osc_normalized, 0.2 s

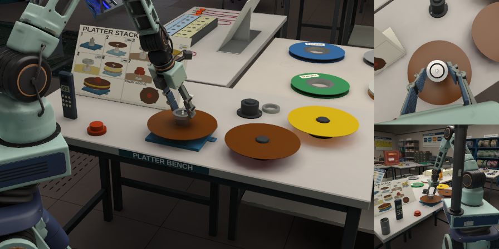R 532 212 95, 39 15 -91, 38 -93 1, 62. Base. Camera -92 -1097 768, 39 80 -45, 90 -44 1

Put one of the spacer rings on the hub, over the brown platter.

[-0.001, 0.004, -0.092, 0.000, 0.000, 0.000, 0.27, 0.000, 0.000, 0.000]
